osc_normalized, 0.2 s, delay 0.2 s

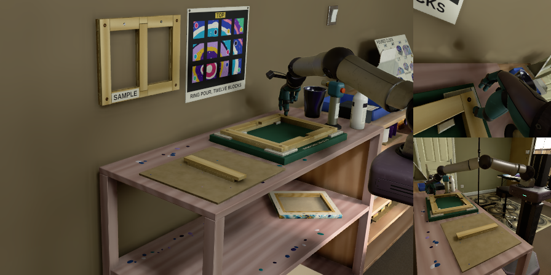R 727 -448 63, 5 -6 -100, 64 -76 7, 46, tips 14 16 124, 24 77 125, 7 77 125, -10 40 66, -21 39 60. Base. Camera -258 1335 584, 58 -75 -31, -78 -62 3

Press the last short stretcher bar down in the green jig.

[0.000, 0.000, 0.000, 0.000, 0.000, 0.000, 0.07, 0.006, 0.003, -0.001, 0.000, 0.000, 0.000, 0.000, 0.000, 0.000, 0.000, 0.000, 0.000, 0.000, 0.000, 0.000, 0.000, 0.000, 0.000]
